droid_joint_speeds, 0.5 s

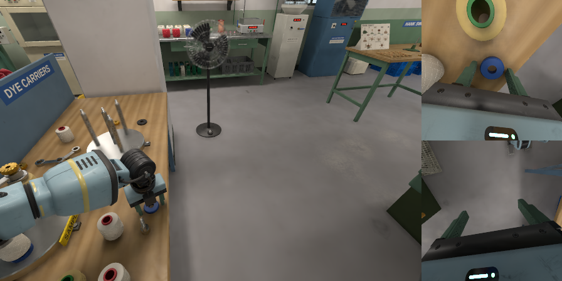R joints 72 101 -20 127 -65 109 -145, 277 -439 347, 0 0 -100, 0 100 0, 110. L joints 99 16 -99 70 -102 73 -104, 570 91 13, 7 3 -100, 31 -95 0, 64. Torso joints 450. Base. Head -13 38. Camera 172 -20 576, 77 -18 -62, -23 -97 0

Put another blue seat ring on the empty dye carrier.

[-0.34, 0.27, 0.16, 0.00, 0.09, -0.27, 0.91, 0.35, 0.16, 0.08, 0.07, 0.18, 0.09, 0.16, 0.05, 0.42, -0.001, 0.000, 0.000, 0.000, 0.00, 0.00]
